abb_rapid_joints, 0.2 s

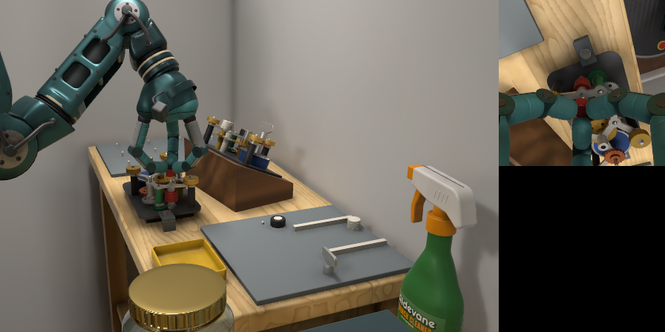R joints -42 2 130 -41 -111 -131, 339 144 80, 0 -1 -100, -87 49 0, 10, tips 0 -14 136, 12 7 136, -11 7 136. Torso joints 666. Base. Camera 458 -701 379, 1 95 -32, 100 -1 1
MoveAbsJ [-42.4,2.4,129.9,-41.2,-111.3,-131.4], vmax, fine, tool0;
g_MoveTo 10.4;
Set_thumb [0.0,-13.7,135.9];
Set_index [11.8,6.8,136.2];
Set_middle [-11.4,6.6,136.3];
Set_torso [665.8];
Set_base [0.0,0.0,0.0];

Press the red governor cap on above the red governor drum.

MoveAbsJ [-42.0,2.3,129.9,-40.7,-111.2,-131.3], vmax, fine, tool0;
g_MoveTo 0.0;
Set_thumb [0.0,-7.7,131.9];
Set_index [4.9,1.9,130.9];
Set_middle [-4.0,1.1,130.6];
